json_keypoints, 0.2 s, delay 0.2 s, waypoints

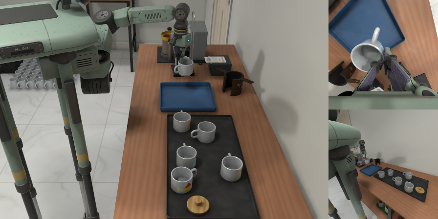R 674 117 972, 0 0 -100, -51 86 0, 4. Base. Camera -27 -1161 1674, 36 74 -56, 90 -43 1
{"arm": {"points": [674.1, 116.3, 1091.5, 680.1, 106.6, 971.5, 668.1, 126.9, 971.6]}, "base": [0.0, 0.0, 0.000]}

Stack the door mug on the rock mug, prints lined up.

{"arm": {"points": [668.8, 174.6, 1091.5, 676.1, 168.2, 971.5, 661.1, 181.4, 971.6]}, "base": [-0.4, 0.1, 0.000]}
